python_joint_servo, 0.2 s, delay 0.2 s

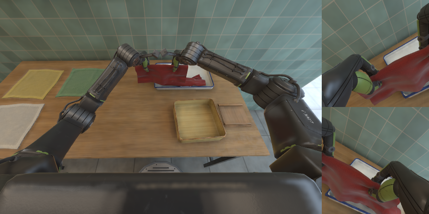R joints 72 28 -75 89 36 -66 67, 627 -74 157, 18 14 -97, 98 -1 18, 1, tips 16 32 125, 24 50 126, 7 46 125, -10 43 56, -22 41 51. L joints 50 17 -41 88 20 -75 44, 631 75 149, 18 -16 -97, -98 0 -18, 0, tips 16 -35 125, 25 -50 125, 6 -46 124, -10 -43 56, -22 -42 51. Torso joints 450. Base. Head 0 57. Camera 95 -1 585, 54 0 -84, 0 -100 0
right.servo_j([1.253, 0.495, -1.303, 1.561, 0.620, -1.151, 1.168])
right.gripper.move(0.001)
right.move_thumb(0.016, 0.032, 0.125)
right.move_index(0.024, 0.050, 0.126)
right.move_middle(0.007, 0.046, 0.125)
right.move_ring(-0.010, 0.043, 0.056)
right.move_little(-0.022, 0.041, 0.051)
left.servo_j([0.878, 0.292, -0.720, 1.542, 0.353, -1.305, 0.760])
left.gripper.move(0.000)
left.move_thumb(0.016, -0.035, 0.125)
left.move_index(0.025, -0.050, 0.125)
left.move_middle(0.006, -0.046, 0.124)
left.move_ring(-0.010, -0.043, 0.056)
left.move_little(-0.022, -0.042, 0.051)
torso.move(0.450)
base.move(0.000, 0.000, 0.000)
head.move(-0.002, 0.999)

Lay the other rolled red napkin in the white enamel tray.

right.servo_j([1.253, 0.496, -1.302, 1.561, 0.621, -1.150, 1.166])
right.gripper.move(0.000)
right.move_thumb(0.017, 0.053, 0.118)
right.move_index(0.021, 0.040, 0.122)
right.move_middle(0.005, 0.039, 0.121)
right.move_ring(-0.011, 0.044, 0.056)
right.move_little(-0.021, 0.041, 0.051)
left.servo_j([0.878, 0.292, -0.719, 1.542, 0.355, -1.304, 0.758])
left.move_thumb(0.017, -0.054, 0.118)
left.move_index(0.021, -0.040, 0.122)
left.move_middle(0.005, -0.040, 0.121)
left.move_ring(-0.011, -0.044, 0.056)
left.move_little(-0.021, -0.042, 0.051)
base.move(0.004, -0.016, -0.001)
